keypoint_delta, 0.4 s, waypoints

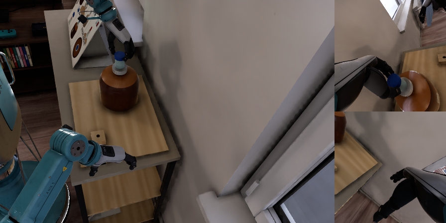R -57 786 423, 0 100 0, 94 0 34, 96, tips 15 -12 123, 21 106 124, 4 106 125. L -80 696 855, 1 100 0, -89 1 45, 40, tips 16 -18 124, 24 -73 126, 6 -73 126. Camera 955, 11 76 65, 99 -14 0

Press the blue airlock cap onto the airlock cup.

R500501500 L495472500475499513527499487t500514500i500484500m501483500
